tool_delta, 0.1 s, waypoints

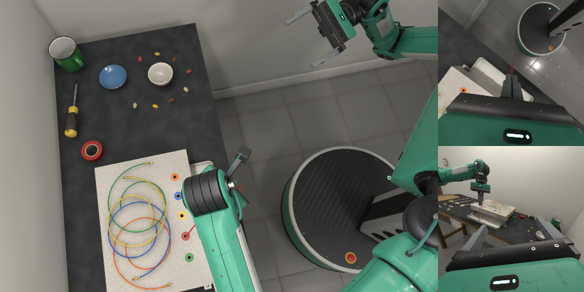R 204 672 496, -83 7 -55, -54 -34 77, 110. L 28 762 148, 23 95 20, 67 -1 -75, 1. Camera 1746, 0 95 32, 100 0 0

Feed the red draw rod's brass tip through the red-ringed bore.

R500500500500500500500 L500499505500500500499
